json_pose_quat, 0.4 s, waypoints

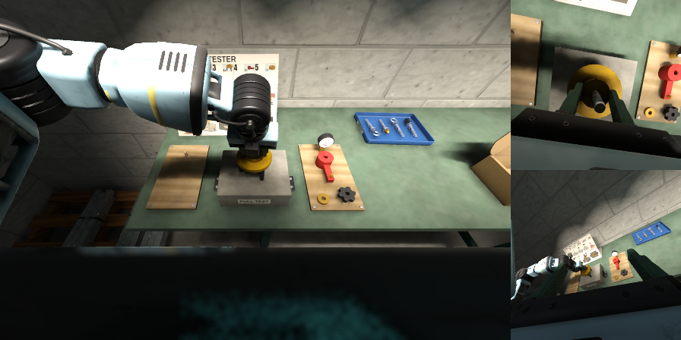R 107 -353 501, 96 18 -22, 10 -93 -35, 110. L 475 3 166, 34 -2 -94, -7 -100 0, 48. Base. Head 0 53. Camera 127 0 542, 60 0 -80, 0 -100 0
{"right": {"position": [0.107, -0.353, 0.501], "rotation": [0.170, -0.779, 0.068, -0.599], "gripper": 0.110}, "left": {"position": [0.475, 0.003, 0.166], "rotation": [0.005, 0.985, -0.033, 0.172], "gripper": 0.048}, "base": [0.000, 0.000, 0.000], "head": [0.000, 0.926]}

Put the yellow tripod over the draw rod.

{"left": {"position": [0.475, 0.003, 0.165], "rotation": [0.005, 0.984, -0.033, 0.173], "gripper": 0.068}, "head": [0.000, 0.923]}
